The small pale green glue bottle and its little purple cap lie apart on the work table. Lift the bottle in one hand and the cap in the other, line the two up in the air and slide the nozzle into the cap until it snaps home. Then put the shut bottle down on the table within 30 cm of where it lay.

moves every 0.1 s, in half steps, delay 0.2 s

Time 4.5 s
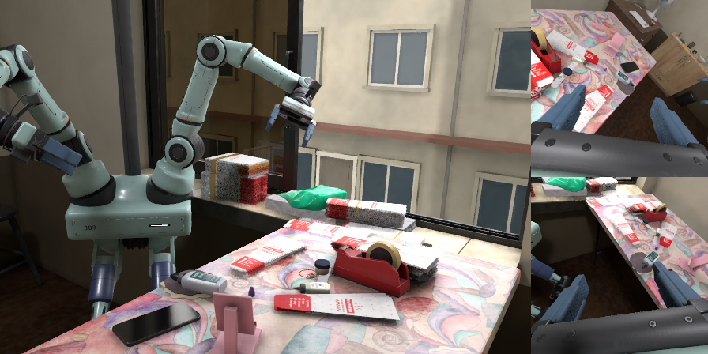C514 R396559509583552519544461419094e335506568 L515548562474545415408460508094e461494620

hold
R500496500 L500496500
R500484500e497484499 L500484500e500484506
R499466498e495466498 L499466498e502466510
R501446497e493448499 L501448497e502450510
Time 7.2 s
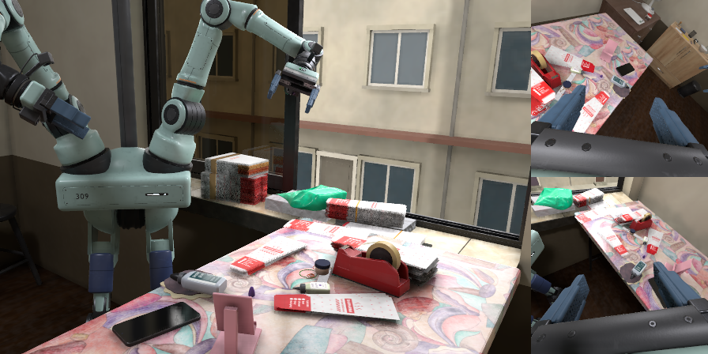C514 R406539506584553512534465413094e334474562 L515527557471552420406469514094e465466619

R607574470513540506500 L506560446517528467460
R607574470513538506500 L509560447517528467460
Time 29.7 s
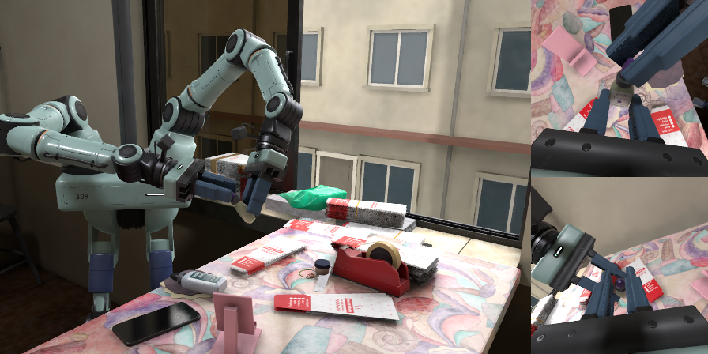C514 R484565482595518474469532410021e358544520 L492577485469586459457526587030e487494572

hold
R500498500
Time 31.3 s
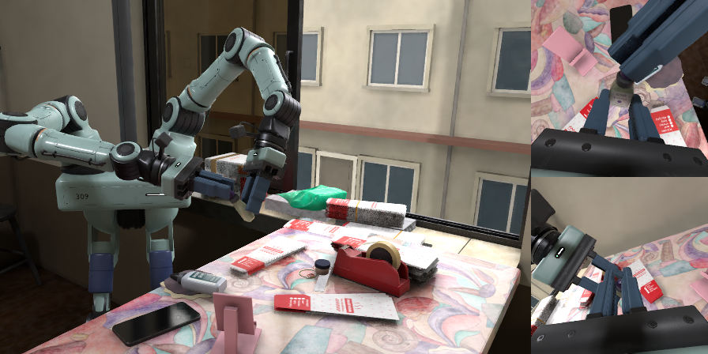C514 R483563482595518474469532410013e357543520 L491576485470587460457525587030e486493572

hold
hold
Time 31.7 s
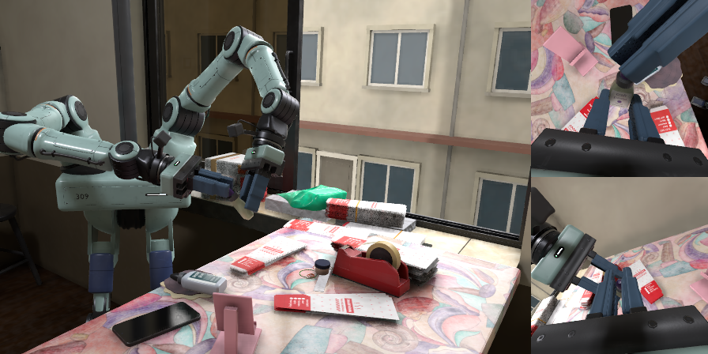C514 R483562482595517474469532410013e356543520 L491575485471587460456525586030e485492572

L495498498
L499502498
L504506499
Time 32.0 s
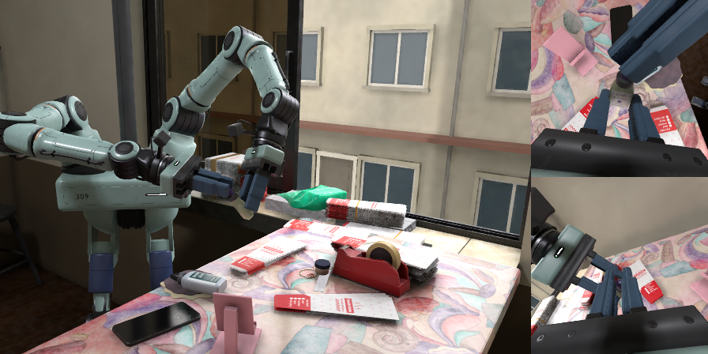C514 R483562482595517474469532410013e356543520 L491575485471587460456525586030e485492572

L506508498
L506510500
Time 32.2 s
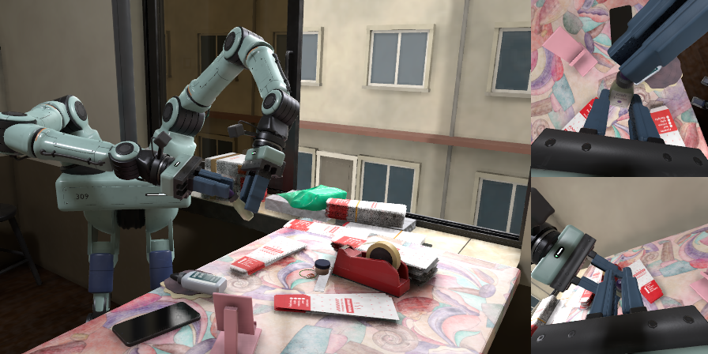C514 R483563482595518474469532410013e357543520 L491576485471587460457525587030e486493572

L506508500
hold
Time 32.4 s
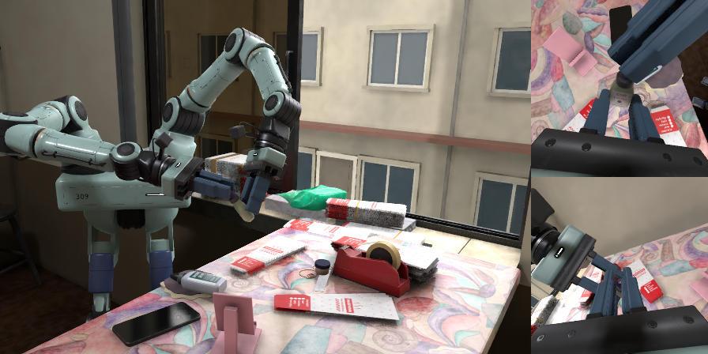C514 R483564482595518474469532410013e357543520 L491577485470586460457525587030e486493572

hold
hold
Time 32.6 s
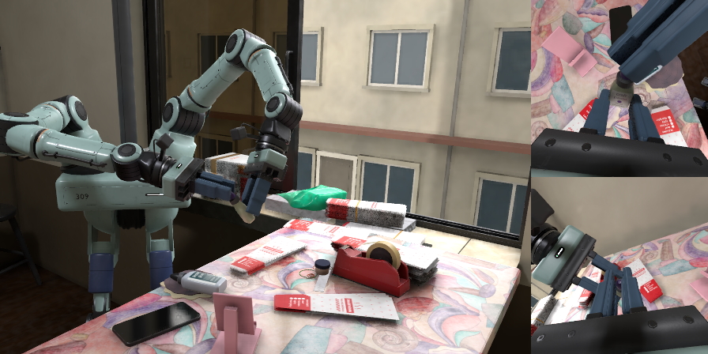C514 R484564482595518473469531410013e358543520 L492577484469586459457525587030e487494572

R498498501500500500524 L501500502
L500498500
hold
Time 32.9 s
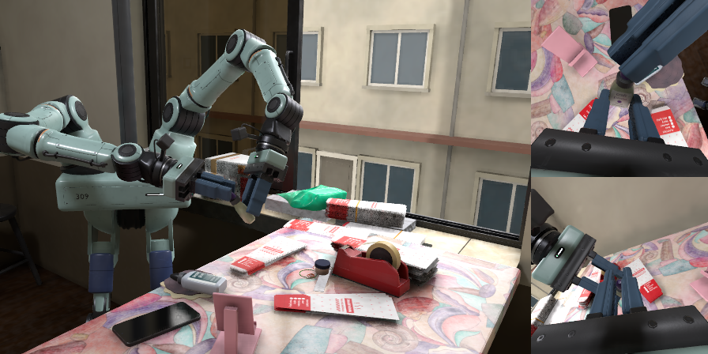C514 R484564482595518473469531410013e358543520 L492577484469586459457526587030e487494572

R496496500 L500500500499500498500
R479486502 L512510502500502496500
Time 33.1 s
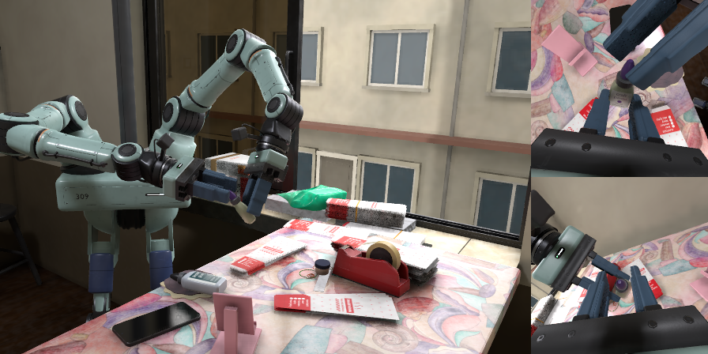C514 R484564482595518473469531410037e358543520 L492577485469586459457526587030e487494572

R457474504 L523522504503504490500
R428466503 L531534507507506480500
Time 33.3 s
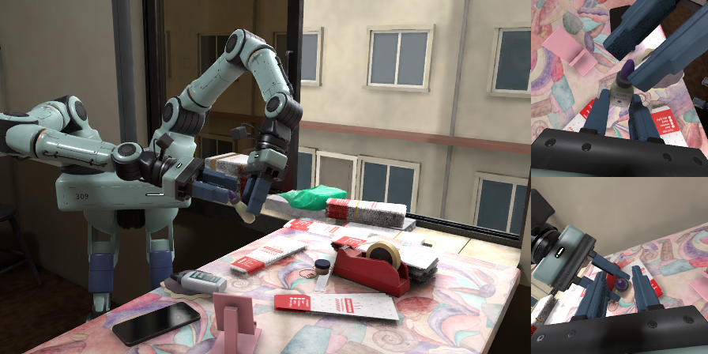C514 R483564482595518473469531410037e357543520 L492577484469586459457526587030e487494572

R405468499 L531542513510510470500
R392474494 L531544518511512463500
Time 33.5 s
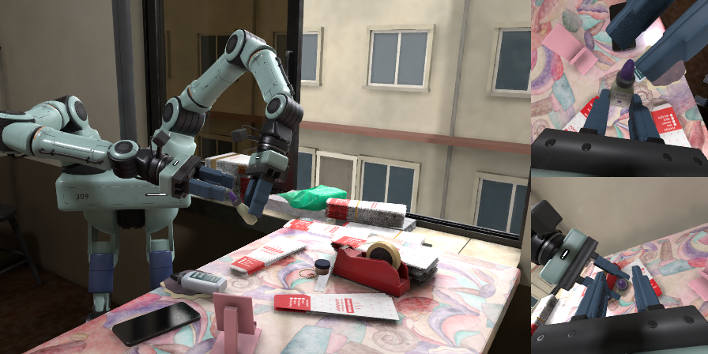C514 R481562482595518473469531410037e354542520 L493579485471587460459526587030e487494571

R390480490 L530546520512512461500
R408486491 L530546520512512461500
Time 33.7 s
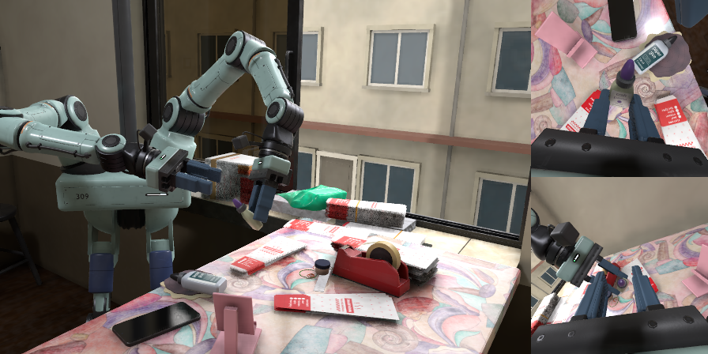C514 R473559482595518473468531410037e347539520 L496582485477590463463527589030e486495570

R431492493 L532546520512514461500
R460496497 L532546520512514461500
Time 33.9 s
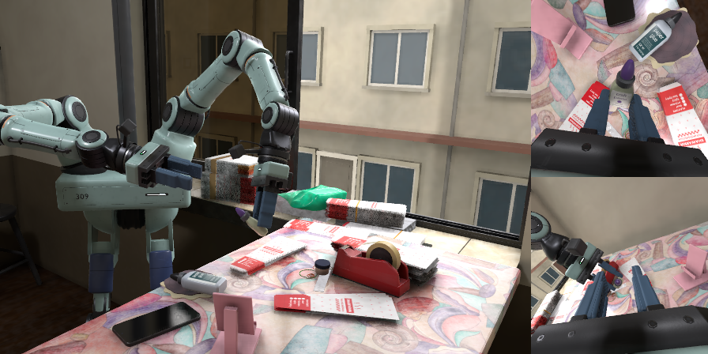C514 R463557482595518473468531410037e338536522 L499586487486593467470528591030e484495568

L532544520512514459500
L530544520512512459500
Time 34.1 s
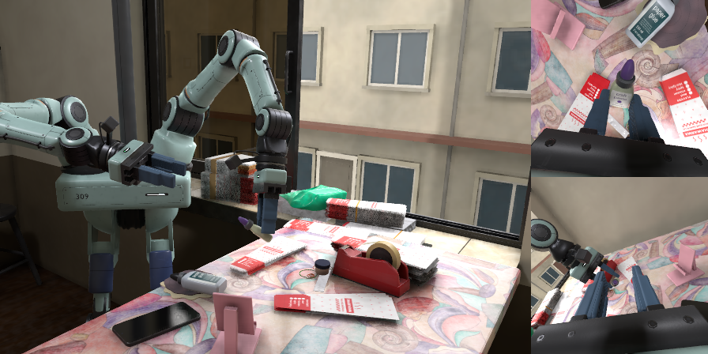C514 R456556481595518473469531410037e332534523 L501590489496595471477528593030e482494566

L532542520512514459500
L531542518512514461500
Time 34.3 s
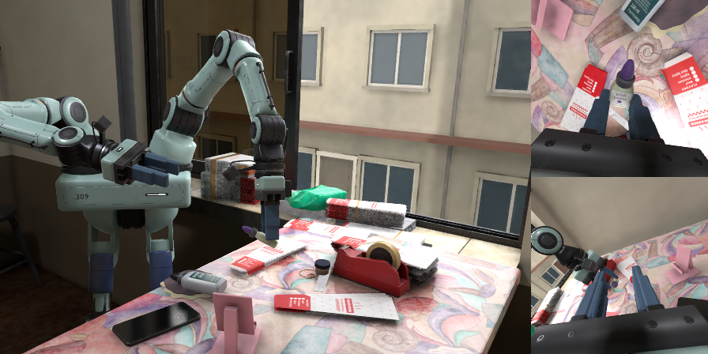C514 R454556481595518473469531410037e330533524 L504594491507596474484527595030e479495563

L531542518512514461500
L531542518512512461500
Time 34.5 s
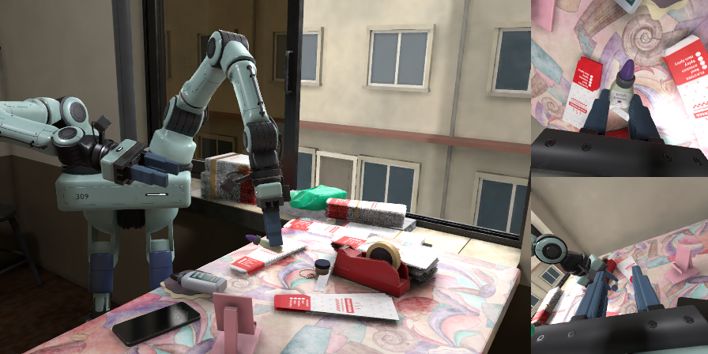C514 R454556481595518473469531410037e330533524 L507598492518596476491525596030e475495560

L529542519512512461500
L522546513510510466500
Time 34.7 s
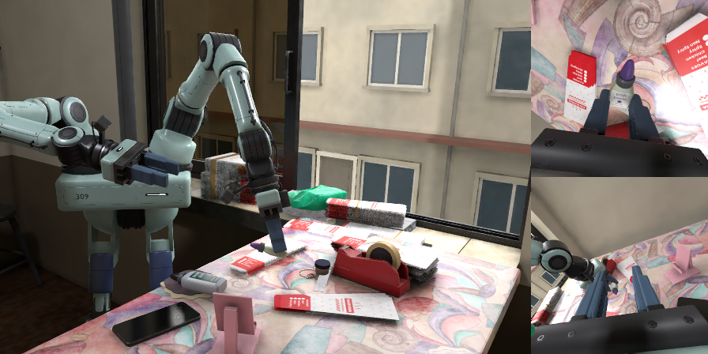C514 R454556481595518473469531410037e330533524 L510602494528594479499522597030e470496556

L514552509507508475500
L509548505505506485500
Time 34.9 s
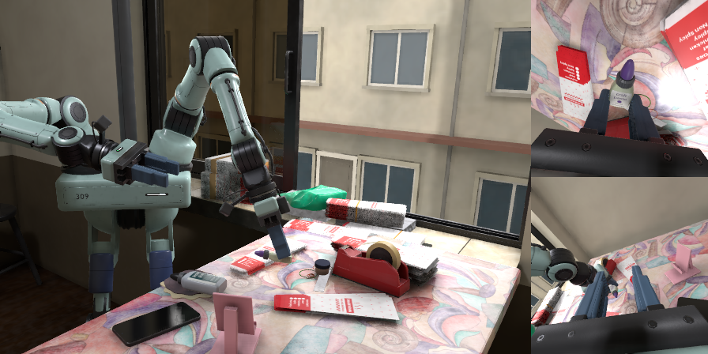C514 R454556481595518473469531410037e330533524 L513606496538590481505519598030e464499551

L505540502501504491500
L502528499500502496500
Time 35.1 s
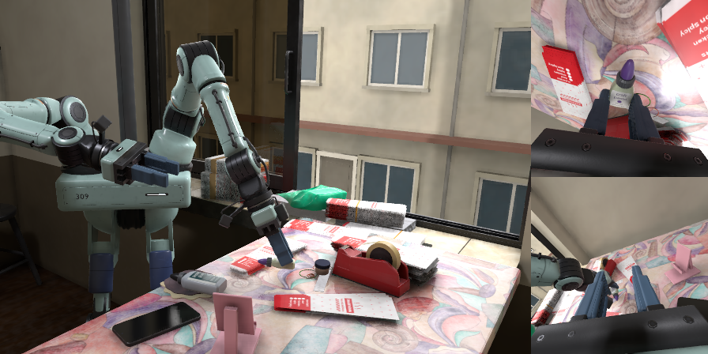C514 R454556481595518473469531410037e330533524 L514610497546587482509516598030e457503547

L500520500
L500512500
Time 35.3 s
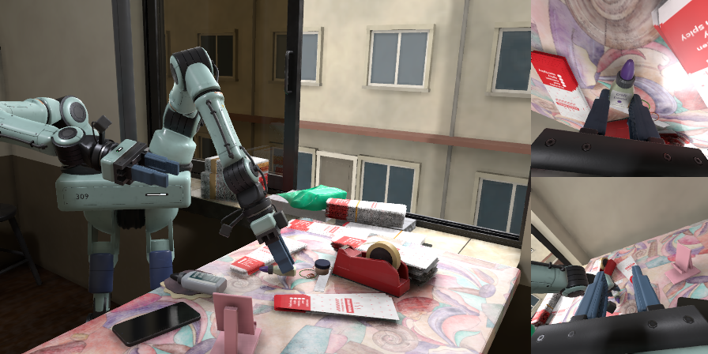C514 R454556481595518473469531410037e330533524 L515614497548586482511514598030e455506544

hold
hold
